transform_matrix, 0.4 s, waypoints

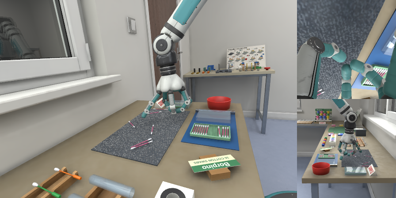R 553 165 34, -9 0 -100, -87 48 8, 13, tips 0 -15 133, 113 -37 129, 9 11 133, -8 11 133, -113 -37 129. Base. Camera 300 669 246, 57 -78 -25, -82 -57 -11
matrix: -0.482 -0.871 -0.091 0.553 -0.875 0.484 0.002 0.165 0.043 0.081 -0.996 0.034; gripper: 0.013; thumb: 0.000 -0.015 0.133; index: 0.113 -0.037 0.129; middle: 0.009 0.011 0.133; ring: -0.008 0.011 0.133; little: -0.113 -0.037 0.129
base: 0.000 0.000 0.000

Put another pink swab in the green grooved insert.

matrix: -0.846 -0.533 -0.008 0.655 -0.533 0.846 0.014 0.129 -0.001 0.016 -1.000 0.026; index: 0.113 -0.036 0.129; middle: 0.008 0.011 0.133
